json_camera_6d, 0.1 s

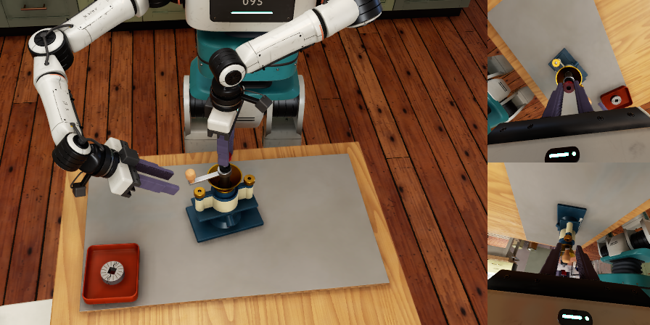R -173 45 1344, 67 25 69, -35 -71 60, 36. L -42 -17 1340, -4 66 75, -25 72 -65, 26. Base. Camera 1254, 3 -66 -75
{"right": {"position": [-0.173, 0.045, 1.344], "rotation": [-0.649, 0.652, 0.391, -0.353, -0.714, 0.605], "gripper": 0.036}, "left": {"position": [-0.042, -0.017, 1.340], "rotation": [0.966, 0.214, -0.143, -0.255, 0.717, -0.649], "gripper": 0.026}, "base": [0.000, 0.000, 0.000]}

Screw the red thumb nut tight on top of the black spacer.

{"right": {"position": [-0.173, 0.068, 1.369], "rotation": [-0.649, 0.648, 0.400, -0.341, -0.717, 0.608], "gripper": 0.036}, "left": {"position": [-0.043, -0.017, 1.340], "rotation": [0.966, 0.217, -0.141, -0.256, 0.717, -0.649], "gripper": 0.001}, "base": [0.000, 0.000, 0.000]}
